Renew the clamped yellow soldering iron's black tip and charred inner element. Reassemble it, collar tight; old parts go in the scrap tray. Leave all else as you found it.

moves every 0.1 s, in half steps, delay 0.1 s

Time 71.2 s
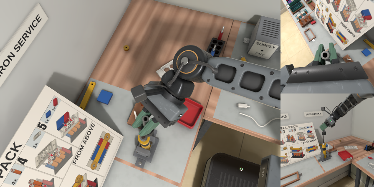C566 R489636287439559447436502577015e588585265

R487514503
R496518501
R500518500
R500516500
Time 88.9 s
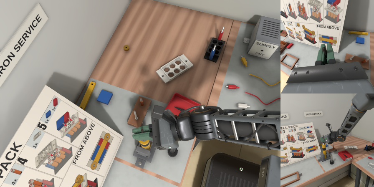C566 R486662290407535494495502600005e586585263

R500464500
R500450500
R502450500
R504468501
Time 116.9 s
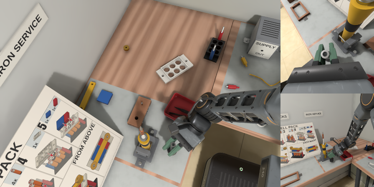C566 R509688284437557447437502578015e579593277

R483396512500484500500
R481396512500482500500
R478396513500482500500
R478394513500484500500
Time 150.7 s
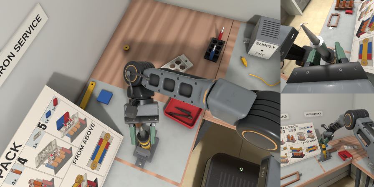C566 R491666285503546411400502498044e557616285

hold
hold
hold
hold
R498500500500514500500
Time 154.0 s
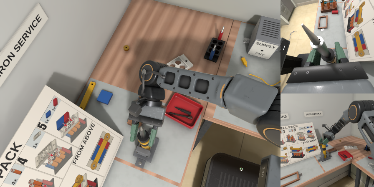C566 R490666285483546413402502520043e562609284

R504498499498474500500
hold
R499500498500510500500
R496500499500528500500
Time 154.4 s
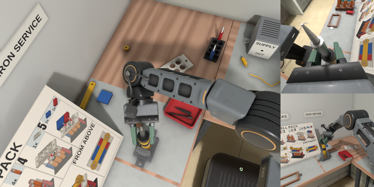C566 R491666285503546411400502497035e556617285

R492500498500550500500
R490500500500566500500
R487500503500580500500
R487500505500588500500
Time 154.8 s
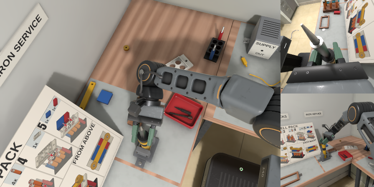C566 R489666285475546415404503529034e564607283

R486500507502590500500
R488500509502590500500
R489500512502590500500
R491500514502590500500
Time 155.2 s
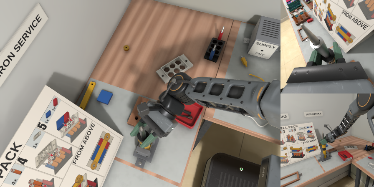C566 R487667287430547446441503581034e577592274

R493500513502580500500
R495500511502570500500
R498500510500554498500
R498500508500540498510
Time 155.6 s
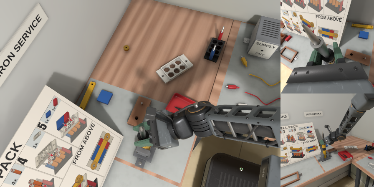C566 R486667290412547494495503600034e585585263

R499500504500524498500
hold
R496500499500490498500
R497500495502472500500
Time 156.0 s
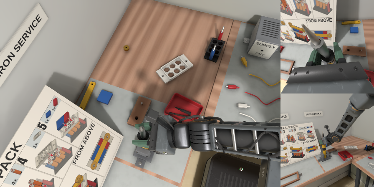C566 R486667291413548512514502599041e586584260

R499500494500454500500
R503500488500440500500
R503500486500428500500
R506500483500410500500
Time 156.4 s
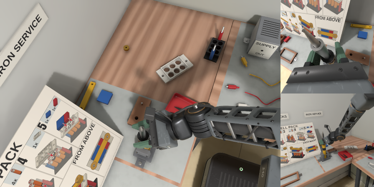C566 R486667289413547486485502599044e584586265

R510502484500396498500
R513502487500390498500
R517502490500390500500
R518502492500398500500
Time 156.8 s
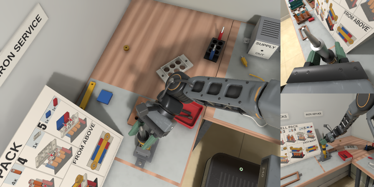C566 R487666286443547433425503566044e573596277

R515502495500412500500
R511500496498434500500
R507498497498456500484
R504498499500474500500
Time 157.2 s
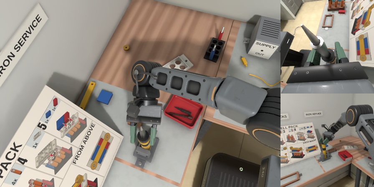C566 R490666285494546412400503509044e559613285

R502498499500488502500
hold
hold
R502500500
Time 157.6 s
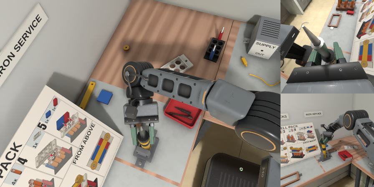C566 R491666285504546411400502496034e556617285

hold
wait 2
R500500500500512498500
R496500501500528500500
R492502500500548500500
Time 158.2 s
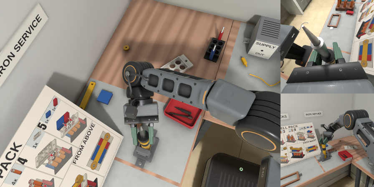C566 R491666285502546411400502499034e557616285

R489502502500566500500
R487502503500578500500
R486502507500586500500
R486502509500590500500
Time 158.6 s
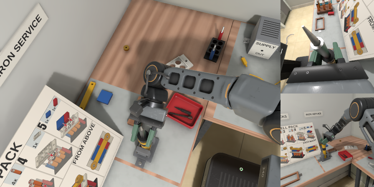C566 R488666285464546419409502542034e567603282

R487502511500592500500
R489500512500592500500
R491500514500590500500
R495500513500580498500
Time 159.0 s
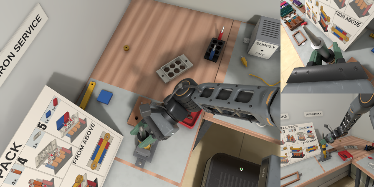C566 R486666288422547458454502589034e580590271

R497500514500572498500
R498502510500556498500
R500502508500542498510
R501502504499524498500
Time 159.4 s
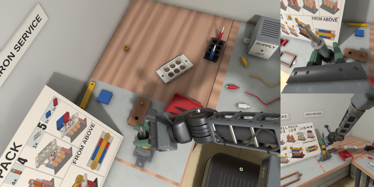C566 R486667290412547502503502600034e585585262

R500502502499512498500
R499502498500492500500
R497498495502474500500
R499498494500456500500
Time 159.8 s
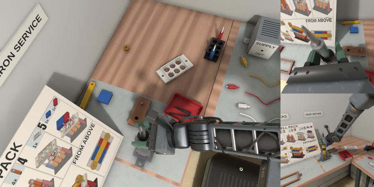C566 R486667290413548510512502599044e586585260

R500500490500442500500
R503502486500430500500
R506502485500412498500
R510500484500396498500
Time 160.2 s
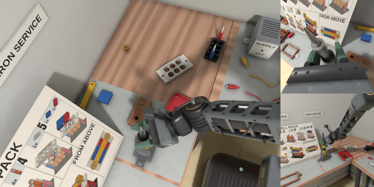C566 R486667289415547476474502597044e583587267

R514502485500388498500
R517502488500388500500
R518502492498396500500
R515500495498410500500
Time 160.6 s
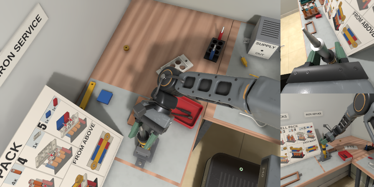C566 R488666285455547424414502552044e569600280

R511500496500430500500
R509500498500452502484
R506498499500474500500
hold
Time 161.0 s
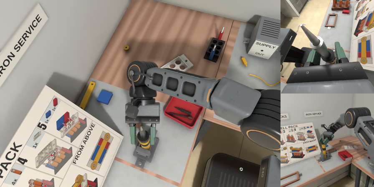C566 R491666285499546411400502502044e558615285

R497500497498510500500
R496500499498530500500
R492500500500550500500
R490500500500566500500
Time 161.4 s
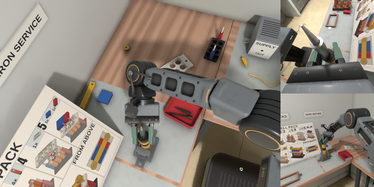C566 R490666285495546411400502507033e559613285

R487500503500580500500
R487500505500588502500
R486500507500592502500
R488500509500592502500
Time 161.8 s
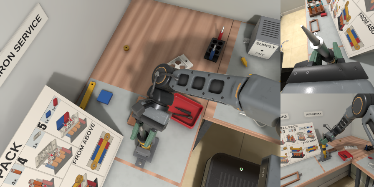C566 R488666286451547426418503557033e571599279

R489500512500592500500
R491500514502590500500
R493500513502582500500
R495500513500570500500
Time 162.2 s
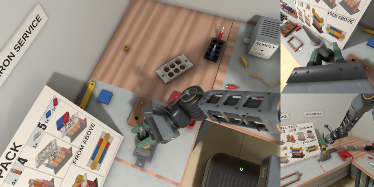C566 R486667289417547472469503595033e582588268

R498500510500554500500
R498502508500542498510
R499502506500528498500
R498500500500492500500
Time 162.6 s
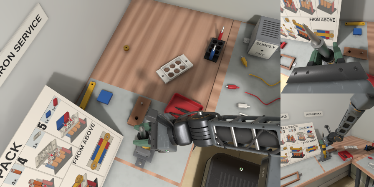C566 R486667290412548506508502600033e586585261

hold
hold
hold
hold
